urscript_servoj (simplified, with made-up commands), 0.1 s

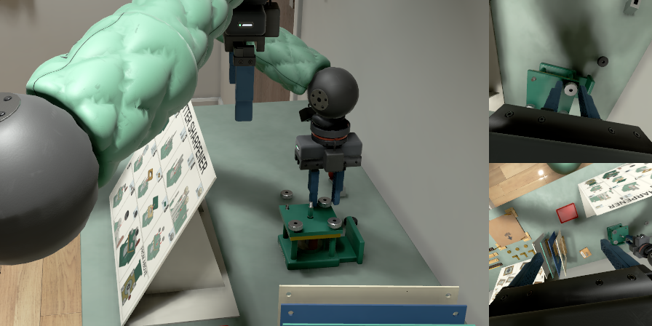R joints 101 37 -85 107 -79 99 -109, 722 -84 443, 0 0 -100, 0 100 0, 110. L joints 89 37 -107 80 91 -72 -40, 906 235 98, 0 0 -100, 99 10 0, 31. Torso joints 741. Camera 647 -1041 845, 8 88 -46, 100 -7 2
right: servoj([1.7542, 0.6493, -1.4758, 1.8739, -1.3772, 1.7202, -1.8958])
right: rq_move(0)
left: servoj([1.5477, 0.6380, -1.8721, 1.4050, 1.5956, -1.2525, -0.7017])
left: rq_move(183)
set_torso([0.741])

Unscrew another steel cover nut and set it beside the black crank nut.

right: servoj([1.7558, 0.6488, -1.4749, 1.8724, -1.3755, 1.7218, -1.8963])
left: servoj([1.5433, 0.6407, -1.8619, 1.4071, 1.5904, -1.2579, -1.2028])
set_torso([0.739])
